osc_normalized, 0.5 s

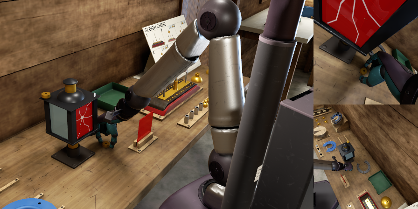R 501 87 19, 0 0 -100, 96 27 0, 21, tips 15 22 125, 15 72 125, 6 43 74, -10 40 66, -22 39 59. Camera -295 596 665, 65 -60 -46, -64 -76 8

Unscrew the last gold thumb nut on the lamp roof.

[0.003, 0.003, 0.590, -0.002, 0.001, -0.014, 0.55, 0.000, 0.000, 0.000, 0.000, 0.000, 0.000, 0.000, 0.000, 0.000, 0.000, 0.000, 0.000, 0.000, 0.000, 0.000]
